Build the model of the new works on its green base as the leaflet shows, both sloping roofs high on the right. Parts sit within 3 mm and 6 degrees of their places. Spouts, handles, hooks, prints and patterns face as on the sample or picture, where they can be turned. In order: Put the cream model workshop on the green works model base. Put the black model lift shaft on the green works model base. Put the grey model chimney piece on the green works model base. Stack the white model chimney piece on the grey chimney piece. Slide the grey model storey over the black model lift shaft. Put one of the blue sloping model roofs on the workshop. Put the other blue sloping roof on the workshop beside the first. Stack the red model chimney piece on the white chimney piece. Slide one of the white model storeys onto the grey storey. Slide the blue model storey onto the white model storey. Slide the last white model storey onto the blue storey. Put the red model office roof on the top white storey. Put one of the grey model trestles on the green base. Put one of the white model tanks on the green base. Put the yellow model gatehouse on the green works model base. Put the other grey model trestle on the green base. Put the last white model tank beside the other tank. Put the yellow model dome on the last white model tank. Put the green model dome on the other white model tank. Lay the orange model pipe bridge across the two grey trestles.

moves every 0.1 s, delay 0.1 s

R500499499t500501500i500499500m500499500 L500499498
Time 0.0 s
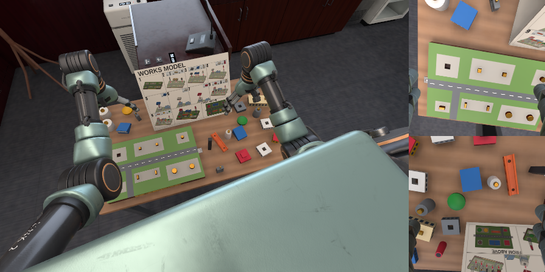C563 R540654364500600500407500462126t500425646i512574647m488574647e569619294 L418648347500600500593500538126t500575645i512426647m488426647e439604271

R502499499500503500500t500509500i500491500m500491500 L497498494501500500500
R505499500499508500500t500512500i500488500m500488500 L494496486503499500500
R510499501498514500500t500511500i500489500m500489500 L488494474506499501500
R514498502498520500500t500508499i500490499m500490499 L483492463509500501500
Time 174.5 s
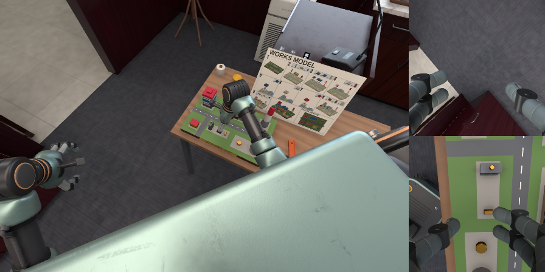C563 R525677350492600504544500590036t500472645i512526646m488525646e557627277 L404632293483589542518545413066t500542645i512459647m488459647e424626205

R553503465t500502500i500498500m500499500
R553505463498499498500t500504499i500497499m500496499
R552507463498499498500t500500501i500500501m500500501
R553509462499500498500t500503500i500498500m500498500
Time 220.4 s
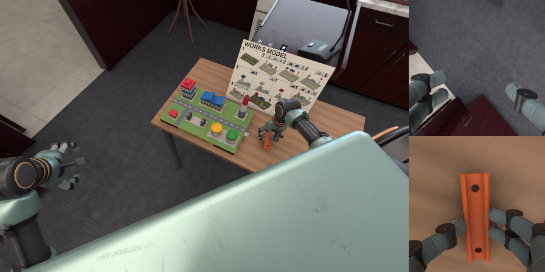C563 R578700350499600499401499513023t500480644i512520646m488520646e594616277 L404632293483589542518545413066t500542645i512459647m488459647e424627205

R459467514497480501500
R452468515498477500500t500515494i500488496m500488496
R450472515499476500500
R447475516500475500500t500514494i500489496
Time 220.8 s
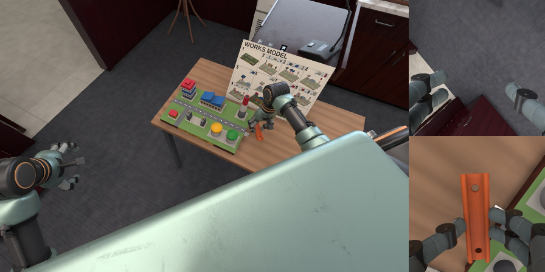C563 R564689356498600495401497488023t500480645i512520646m488520646e585619284 L404632293483589542518545413066t500542645i512459647m488459647e424627205

R447481514500476500500t500514495m500489497
R444486514501476500500
R443490514502477500500
R443494513502479500500
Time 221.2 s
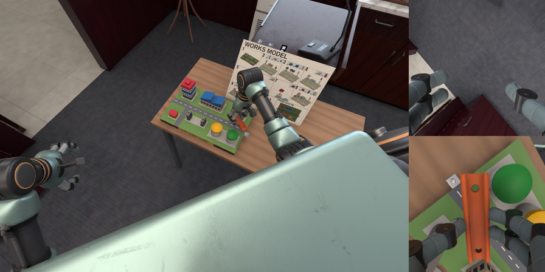C563 R537679364500600494415497448023t500480645i512520646m488520646e563622291 L404632293483589542518545413066t500542645i512459647m488459647e424627205

R442498513502479500500
R443502513502481501500
R443504512502482501500t500513496i500490497m500490497
R450506510502485501500
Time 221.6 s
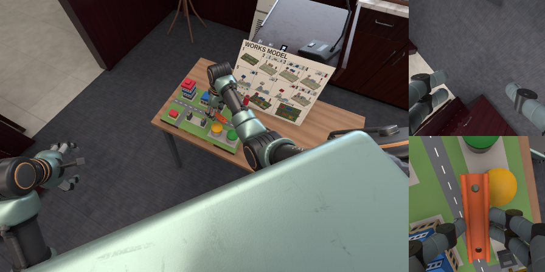C563 R512678370501600497435498424023t500480645i512520646m488520646e541618298 L404632293483589542518545413066t500542645i512459647m488459647e425627205

R458507508502488501500
R472507506502491501500t500512495
R484505503501494501500i500491497
R493502501501497501500
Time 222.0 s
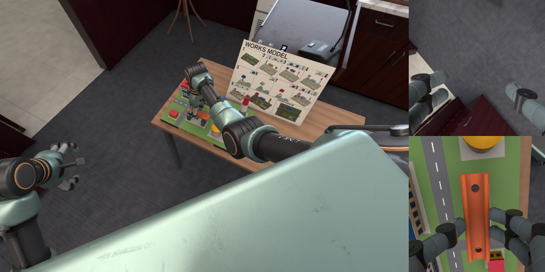C563 R494681374501600499451500413023t500480645i512520646m488520646e528610304 L404632293483589542518545413066t500542645i512459647m488459647e425626204

R499500499t500511496m500491497
Rt500512496
Ri500490497m500490497
hold
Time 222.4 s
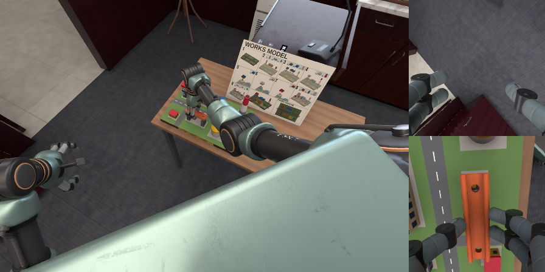C563 R491682375500600500453500412023t500480645i512520646m488520646e527609304 L404632293483589542518545413066t500542645i512459647m488459647e424626204

hold
R501502500
R501506500
R501506500
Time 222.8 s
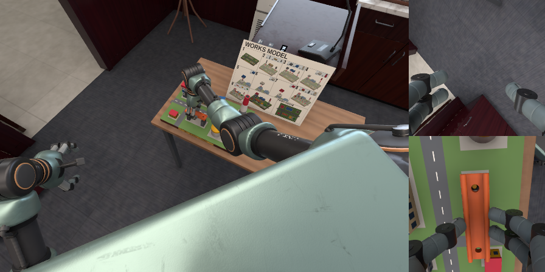C563 R492683375500600500453500412023t500480645i512520646m488520646e527608305 L404632293483589542518545413066t500542645i512459647m488459647e424626204

R501505499
R501506499
R501507499
R501504499
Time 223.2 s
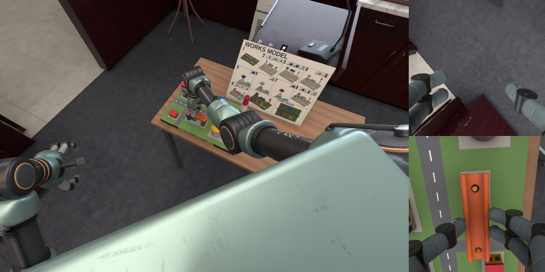C563 R492687375500600500453500412023t500480645i512520646m488520646e526607306 L404632293483589542518545413066t500542645i512459647m488459647e424626204

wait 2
Rt500506498i500495499m500495499
R501499499t500501500i500499500m500499500
Rt500498500i500502500m500502500
Rt500497500i500503500m500503500
Rt500496500i500504500m500504500
Rt500493500i500507500m500507500
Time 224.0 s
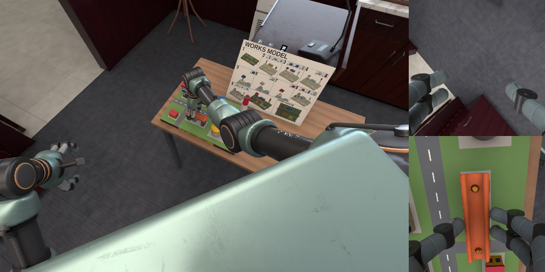C563 R492687375500600500453500412029t500477645i512523646m488523646e526607306 L404632293483589542518545413066t500542645i512459647m488459647e424626204

Ri500505500m500505500
Rm500504500
R501497499
R501491499i500501500
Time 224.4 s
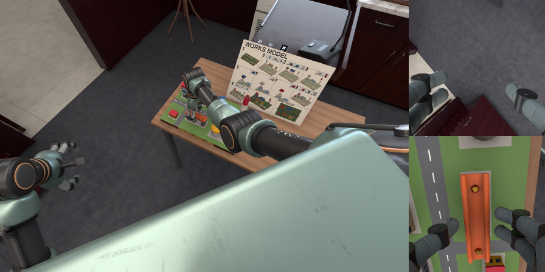C563 R492687375500600500453500412040t500471645i512528647m488528647e526607306 L404632293483589542518545413066t500542645i512459647m488459647e424626204

R501483499t500496500i500504500m500504500
R500472499t500488500i500513500m500512500
R500462499t500486500i500514500m500514500
R501459498
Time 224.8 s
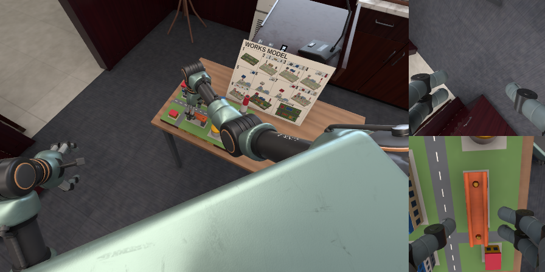C563 R492680375500600500453500412048t500467645i512532647m488532647e527609304 L404632293483589542518545413066t500542645i512459647m488459647e424626204

R501461499
R501470499
R501480500
R501490500
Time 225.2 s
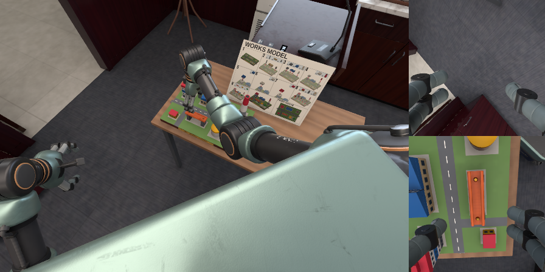C563 R492664375500600500453500412069t500456645i512542647m488542647e526610303 L404632293483589542518545413066t500542645i512459647m488459647e424626204

hold
hold
hold
hold
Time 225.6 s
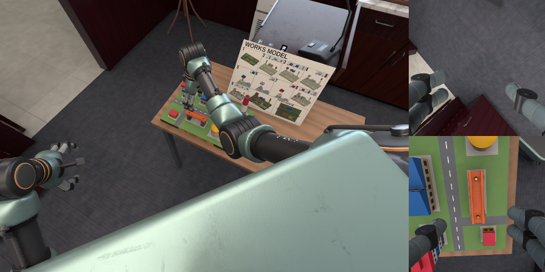C563 R492662375500600500453500412069t500456645i512542647m488543647e526609303 L404632293483589542518545413066t500542645i512459647m488459647e424626204

hold
hold
hold
hold
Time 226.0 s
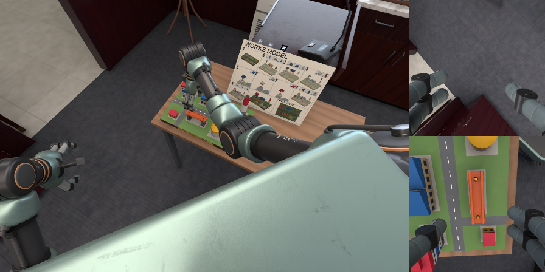C563 R492662375500600500453500412069t500456645i512542647m488543647e526609303 L404632293483589542518545413066t500542645i512459647m488459647e424626204

hold
hold
hold
hold
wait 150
done
